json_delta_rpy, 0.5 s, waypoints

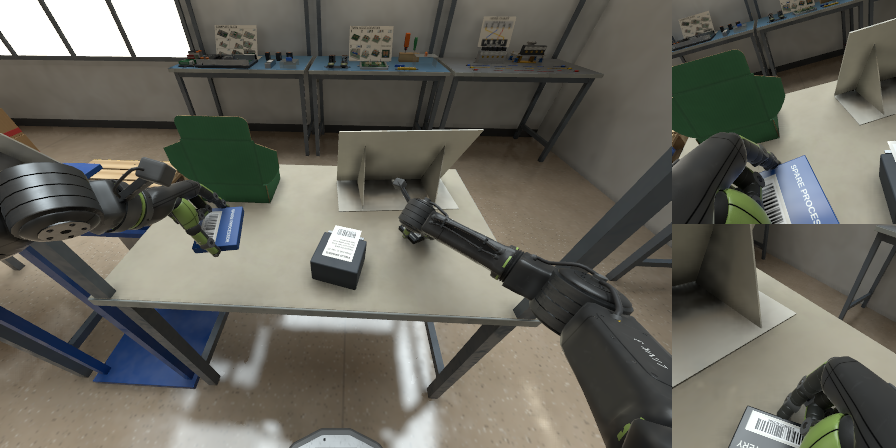R 653 -242 17, 38 16 -91, 40 -92 1, 27, tips 10 14 124, 16 67 125, 6 44 69, -10 40 62, -21 39 56. L 439 218 237, 15 -38 -91, -99 -13 -11, 63, tips 15 6 124, 15 -100 125, 6 -45 62, -10 -43 56, -22 -42 51. Base. Head 0 43. Camera 102 2 556, 73 0 -68, 0 -100 0

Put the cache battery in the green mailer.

{"right": {"position": {"x": -30.0, "y": 20.0, "z": 60.0}, "rotation": {"roll": 0.0, "pitch": -0.4, "yaw": -0.1}, "grip": 0.12, "thumb": {"thumb_x": 5.3, "thumb_y": 18.3, "thumb_z": -2.1}, "index": {"index_x": 1.7, "index_y": -13.7, "index_z": -3.5}, "middle": {"middle_x": 0.0, "middle_y": 0.1, "middle_z": -5.9}, "ring": {"ring_x": 0.1, "ring_y": 0.4, "ring_z": -3.9}, "little": {"little_x": 0.0, "little_y": 0.6, "little_z": -4.3}}, "left": {"position": {"x": 1.0, "y": -1.1, "z": 0.3}, "rotation": {"roll": 0.0, "pitch": 0.1, "yaw": 0.0}, "grip": 0.51, "thumb": {"thumb_x": 1.0, "thumb_y": -29.1, "thumb_z": 1.6}, "index": {"index_x": 0.9, "index_y": 27.9, "index_z": 2.5}, "middle": {"middle_x": 0.0, "middle_y": 0.0, "middle_z": -0.1}, "ring": {"ring_x": 0.7, "ring_y": 0.5, "ring_z": 0.5}, "little": {"little_x": 0.4, "little_y": 0.0, "little_z": 0.0}}, "base": {"forward": 0.3, "left": 0.3, "turn_left": 0.0}, "head": {"pan": 0.8, "tilt": -0.1}}
